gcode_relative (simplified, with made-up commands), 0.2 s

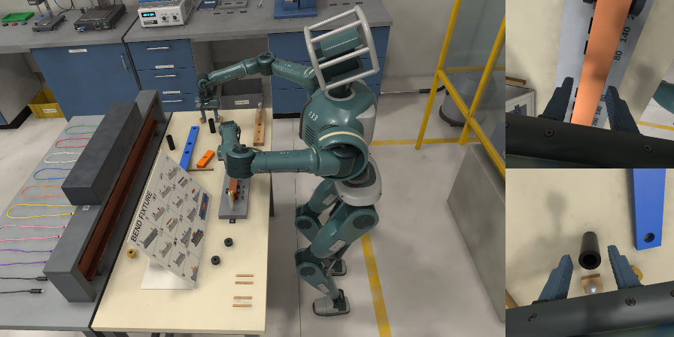R 588 -374 77, 0 0 -100, 100 0 0, 48. L 431 8 83, 0 1 -100, -100 0 0, 44. Base. Camera 204 1107 1099, 10 -73 -67, -99 -6 -9

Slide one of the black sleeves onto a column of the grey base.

T1 G91 G1 X0.1 Y0.0 Z-11.8
T2 G91 G1 X0.1 Y-0.2 Z8.0
